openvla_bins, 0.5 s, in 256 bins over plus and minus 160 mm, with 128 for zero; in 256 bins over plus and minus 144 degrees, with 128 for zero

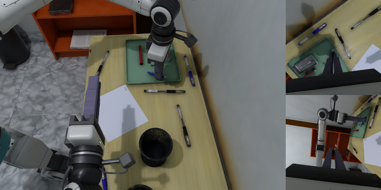R -120 -28 497, -4 -85 53, 0 53 85, 12. L 57 -77 725, 0 53 85, -34 80 -50, 5. Base. Camera 600, 0 -53 -85

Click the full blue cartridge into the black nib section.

128 128 128 128 128 128 16 105 97 68 128 122 118 1 128 128 128
